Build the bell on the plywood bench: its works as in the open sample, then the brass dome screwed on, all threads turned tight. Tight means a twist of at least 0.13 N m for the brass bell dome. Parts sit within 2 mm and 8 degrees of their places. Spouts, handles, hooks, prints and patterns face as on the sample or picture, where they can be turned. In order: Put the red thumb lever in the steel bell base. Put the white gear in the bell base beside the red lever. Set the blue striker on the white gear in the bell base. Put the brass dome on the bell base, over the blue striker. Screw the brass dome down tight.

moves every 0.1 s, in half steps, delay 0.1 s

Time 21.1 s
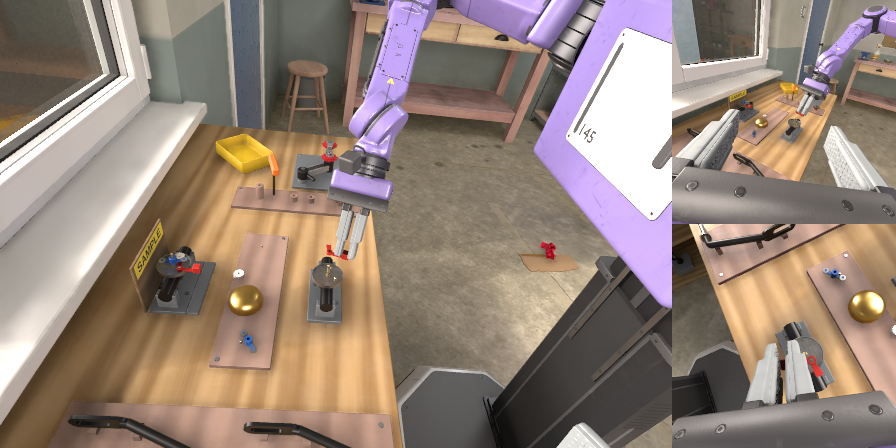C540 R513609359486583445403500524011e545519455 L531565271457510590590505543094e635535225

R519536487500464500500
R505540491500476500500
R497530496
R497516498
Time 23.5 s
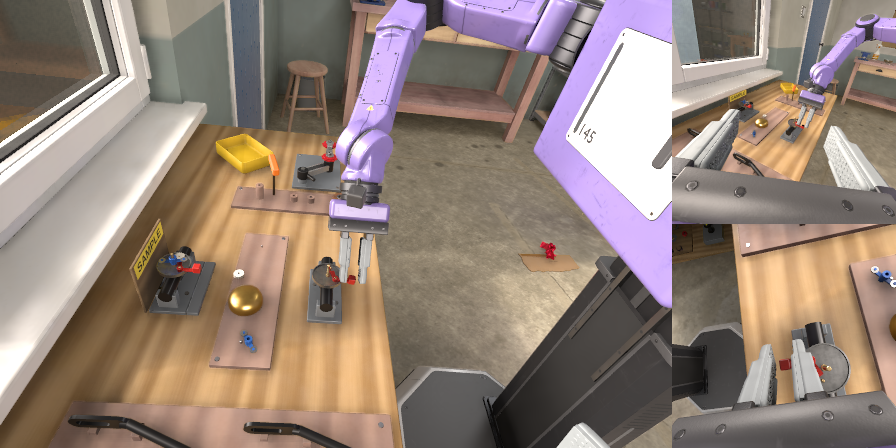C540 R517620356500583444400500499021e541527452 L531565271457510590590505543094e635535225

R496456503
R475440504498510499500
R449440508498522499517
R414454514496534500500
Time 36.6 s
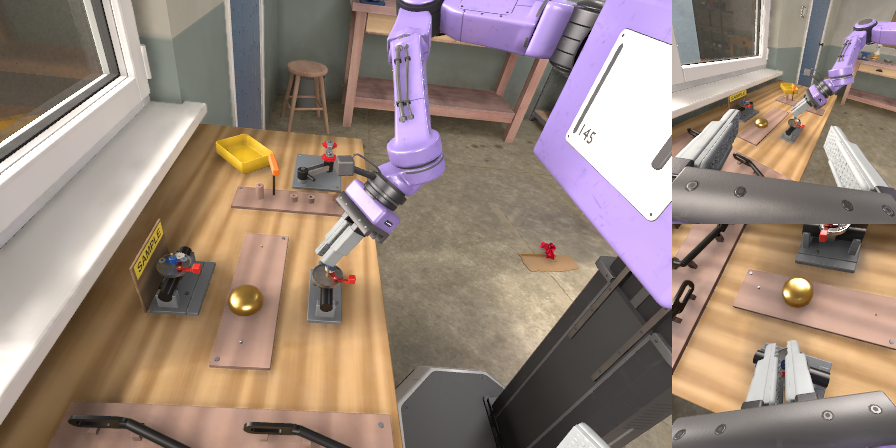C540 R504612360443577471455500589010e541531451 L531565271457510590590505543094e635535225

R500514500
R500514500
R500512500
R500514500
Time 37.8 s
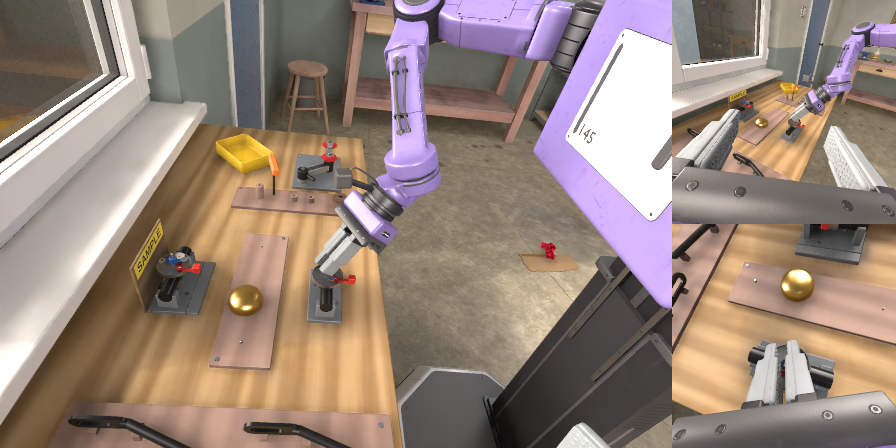C540 R504618360443577471455500589016e540535450 L531565271457510590590505543094e635535225

hold
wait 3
R492494498503490495500
R485488494508478491500
R475484491511466485500
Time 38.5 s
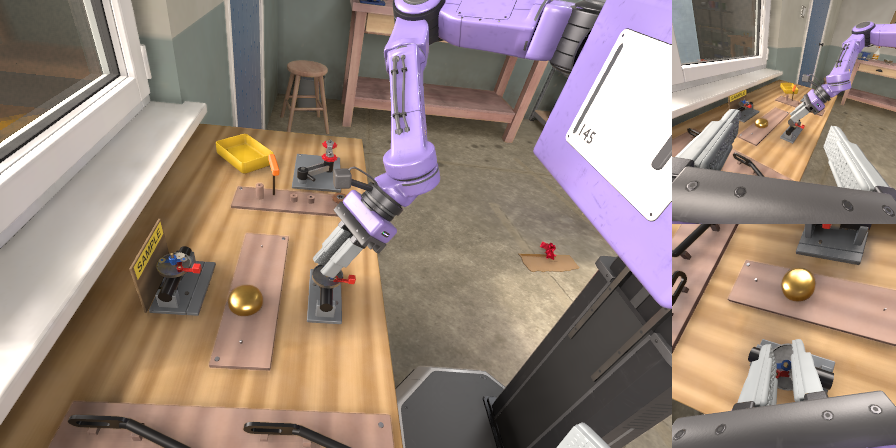C540 R503617360445578470452500588020e540534450 L531565271457510590590505543094e635535225

R472486489512462484500
R466490488513460482500
R464492487514458483540
R463496488514458483540
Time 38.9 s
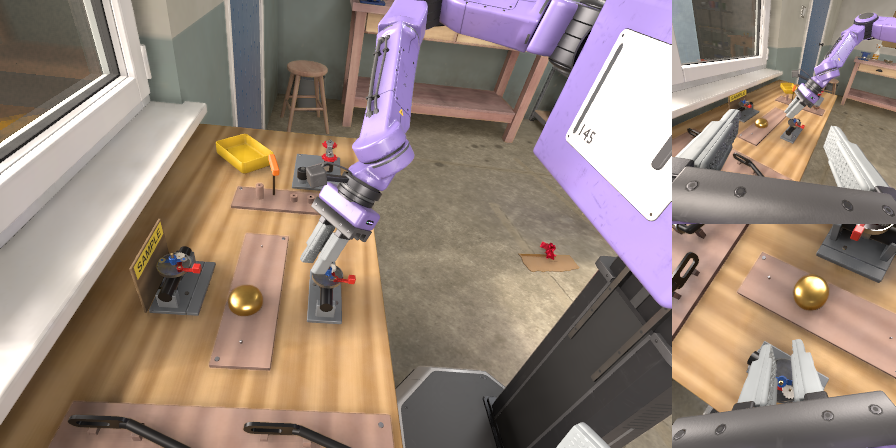C540 R498615358460585466434499575020e539526448 L531565271457510590590505543094e635535225

R463498488515458486540
R462500490517458486527
R462502490519458487500
R462504490519458487500
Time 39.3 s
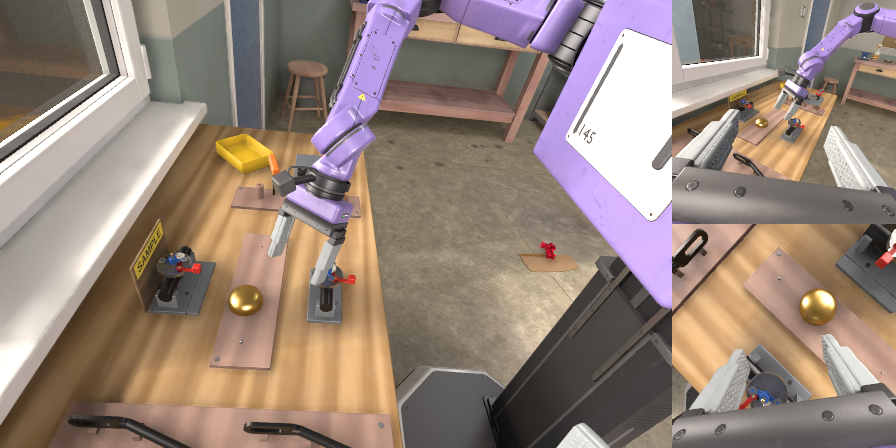C540 R491615356476591466417499556080e536520440 L531565271457510590590505543094e635535225

R464506491519458487500
R464508491519456490500
R464510491520456493500
R463512493522456494500
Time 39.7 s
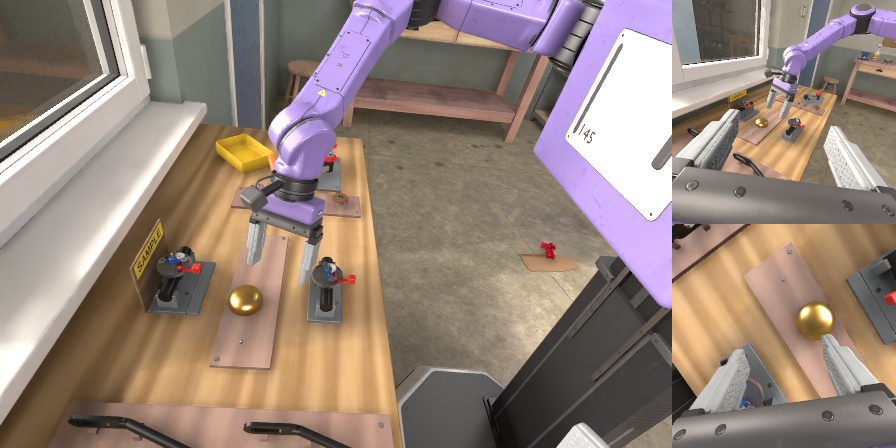C540 R485616355490596473406500534080e533522431 L531565271457510590590505543094e635535225

R463514493521458496500
R462516495523458497500
R464520496522458498500
R465524497523458499500
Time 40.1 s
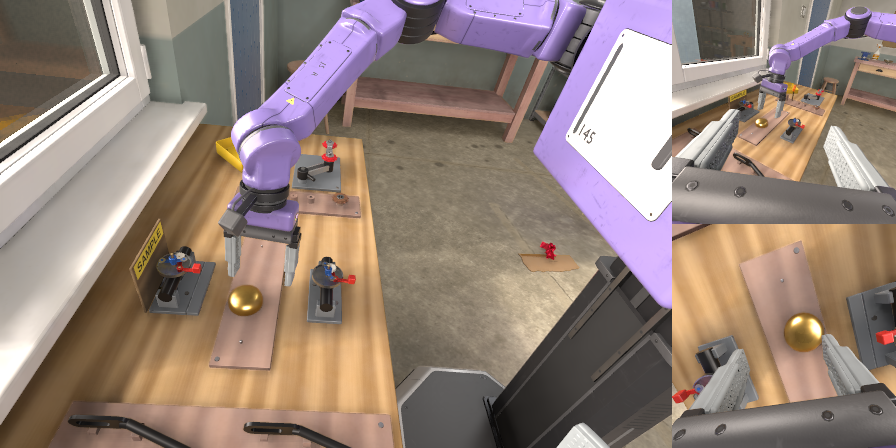C540 R478619354499599484400500510080e530527420 L531565271457510590590505543094e635535225

R467528498522458501500
R471530498520462502500
R479528500517468503500
R488520500510478503500
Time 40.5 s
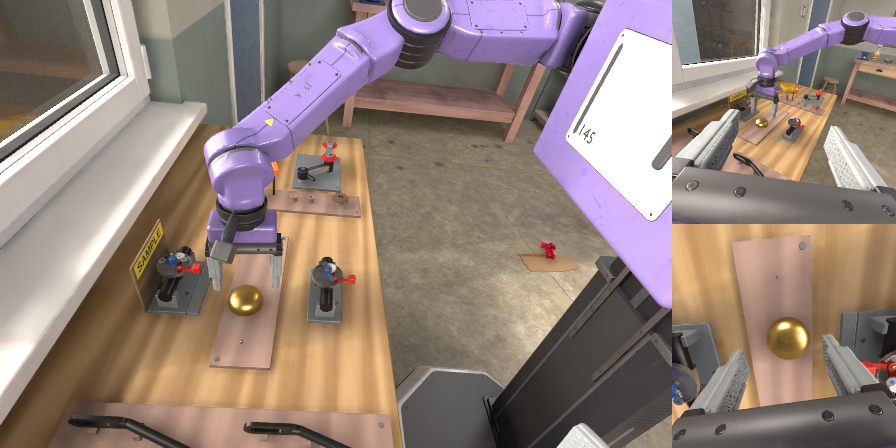C540 R473624353501600496401501486080e530532407 L531565271457510590590505543094e635535225

hold
hold
R499500502502500501500
hold
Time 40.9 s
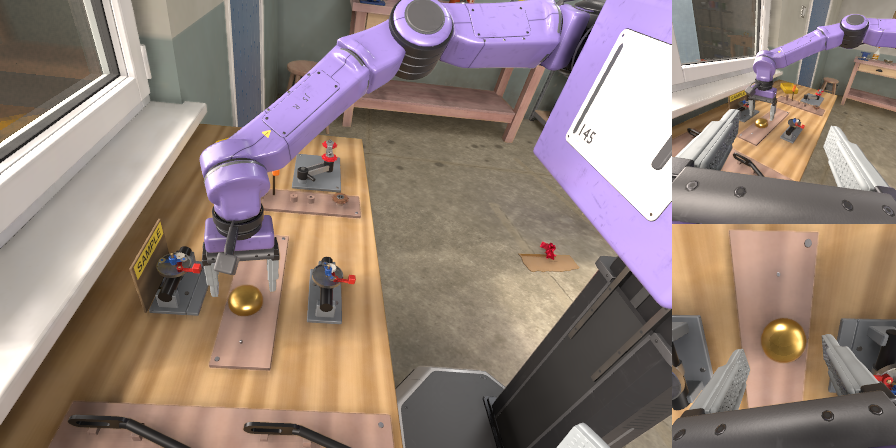C540 R472625353500600500402500479080e530535402 L531565271457510590590505543094e635535225

hold
R502512501500500500490
R501524503
R501532503
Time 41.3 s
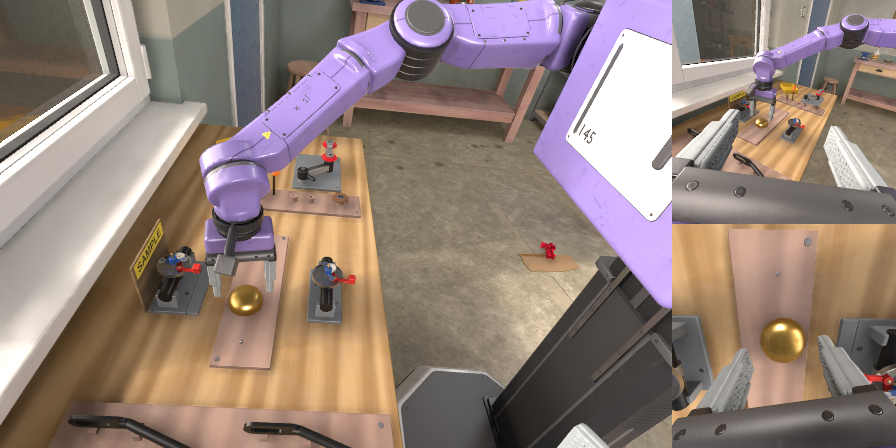C540 R472626353500600500402500479070e530535402 L531565271457510590590505543094e635535225

R501532503
R500528500
R502526501
R500518500
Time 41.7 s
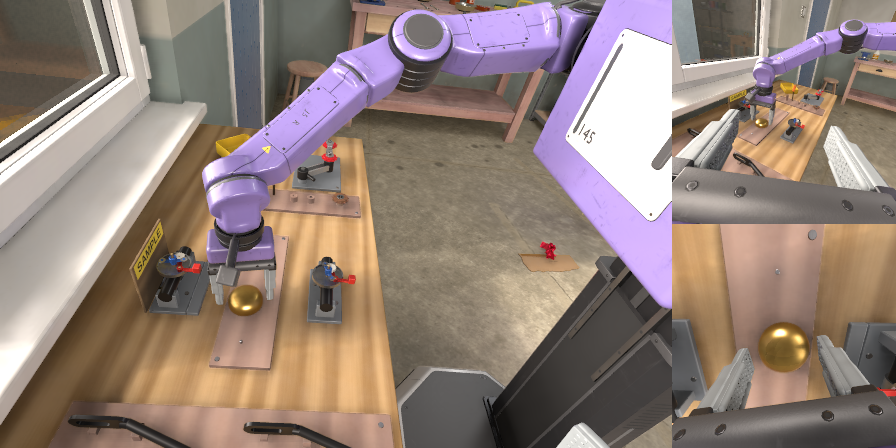C540 R472632354500600500402500479070e531539401 L531565271457510590590505543094e635535225

hold
hold
R500500500500500500460
R500500500500500500460
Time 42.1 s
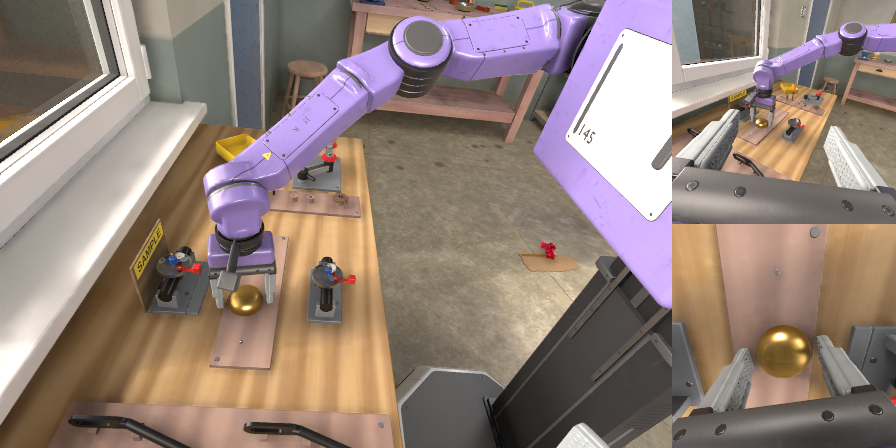C540 R472633354500600500402500479070e532541400 L531565271457510590590505543094e635535225

R500500500500500500460
R500500500500500500490
R500500500500500500490
R500500500500500500490
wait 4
R503478502500492500500
R506456501500482500500
R513432505500470500500
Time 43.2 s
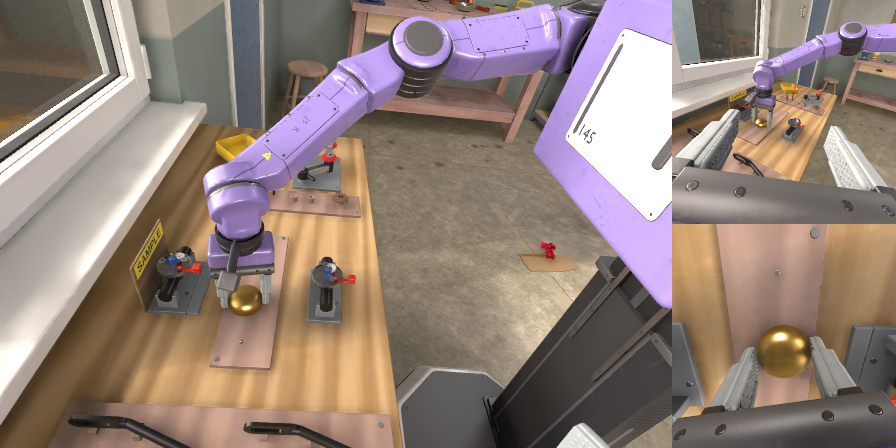C540 R472633354500600500402500478056e531541400 L531565271457510590590505543094e635535225

R524426507500460500500
R536424509500454500500
R545430509500452500500
R555438513501452498500
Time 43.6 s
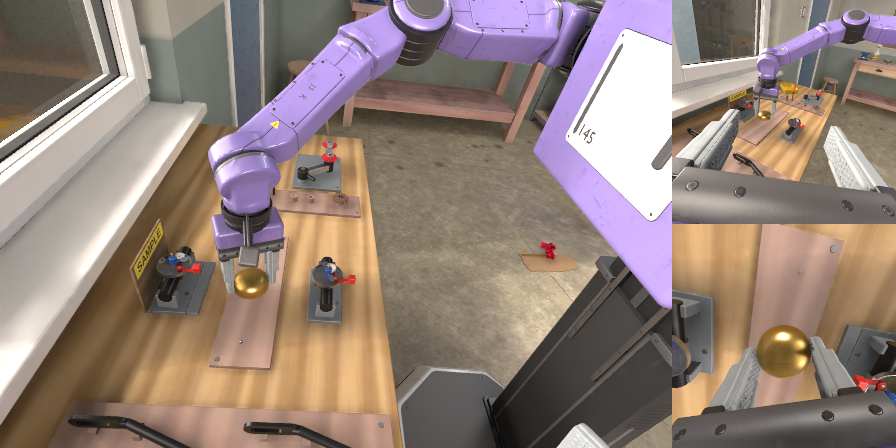C540 R475621355499600500409500458056e530530407 L531565271457510590590505543094e635535225

R563448515499452497500
R571458517499450497500
R577468518501450498500
R581480520501450498500
